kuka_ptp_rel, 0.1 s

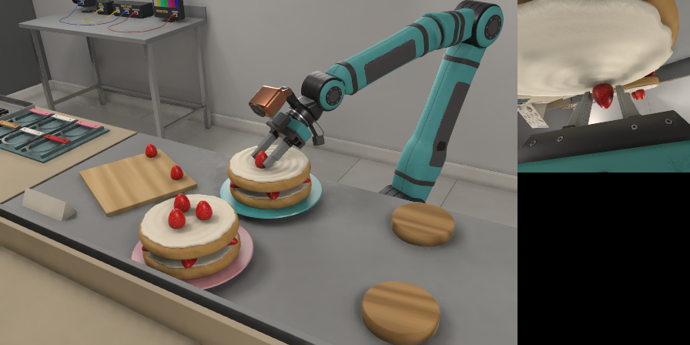R joints 40 -29 131 0 23 0, 428 -312 126, 62 -53 -58, 64 76 -1, 44. Camera 1494 57 699, -83 -30 -48, -31 95 -5

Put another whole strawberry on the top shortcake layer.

PTP_REL {A1 0.32, A2 0.12, A3 -1.62, A4 -0.40, A5 1.54, A6 0.44}
